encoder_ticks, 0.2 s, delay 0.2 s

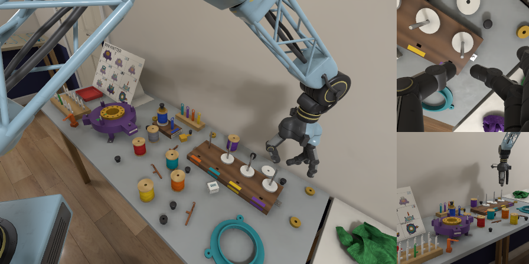R joints 59 46 -25 84 22 55 24, 257 -739 180, 0 1 -100, -41 -91 -1, 20, tips 0 -22 174, 30 88 180, 0 21 174, -30 86 180. Torso joints 513. Base. Camera -113 -321 645, 75 -22 -63, -22 -97 8
2721,2572,1761,3007,2303,2673,2318,20,0,-22,174,30,88,180,0,21,174,-30,86,180,513,0,0,2048

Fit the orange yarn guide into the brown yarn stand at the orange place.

2721,2572,1761,3007,2303,2673,2318,24,0,-25,176,30,55,188,0,22,178,-30,49,187,513,0,0,2048
